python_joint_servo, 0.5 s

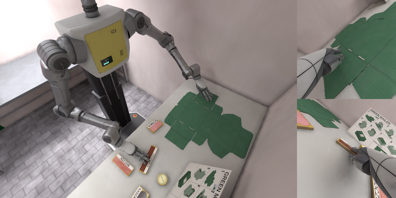R joints -18 19 -29 101 -8 -31 21, 422 -208 778, 17 5 -98, 95 26 17, 41, tips 30 104 101, 29 155 105, 5 168 107, -19 157 104. L joints -3 54 -29 89 43 -24 9, 504 502 817, 7 -2 -100, -97 21 -7, 38, tips 30 -105 101, 28 -152 108, 5 -166 110, -19 -156 106. Torso joints 919. Base. Camera 725 -344 1723, -45 45 -77, 75 66 -5
right.servo_j([-0.308, 0.324, -0.506, 1.757, -0.137, -0.540, 0.375])
right.gripper.move(0.041)
right.move_thumb(0.030, 0.104, 0.101)
right.move_index(0.029, 0.155, 0.105)
right.move_middle(0.005, 0.168, 0.107)
right.move_ring(-0.019, 0.157, 0.104)
left.servo_j([-0.044, 0.944, -0.499, 1.556, 0.756, -0.412, 0.163])
left.gripper.move(0.038)
left.move_thumb(0.030, -0.105, 0.101)
left.move_index(0.028, -0.152, 0.108)
left.move_middle(0.005, -0.166, 0.110)
left.move_ring(-0.019, -0.156, 0.106)
torso.move(0.919)
base.move(0.000, 0.000, 0.000)

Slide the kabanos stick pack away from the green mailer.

right.servo_j([-0.274, 0.385, -0.499, 1.747, -0.060, -0.565, 0.378])
right.gripper.move(0.038)
right.move_thumb(0.031, 0.104, 0.101)
right.move_index(0.029, 0.154, 0.102)
right.move_middle(0.003, 0.161, 0.115)
right.move_ring(-0.020, 0.153, 0.109)
left.servo_j([-0.044, 0.945, -0.499, 1.556, 0.757, -0.412, 0.163])
left.move_thumb(0.031, -0.105, 0.101)
left.move_index(0.029, -0.154, 0.105)
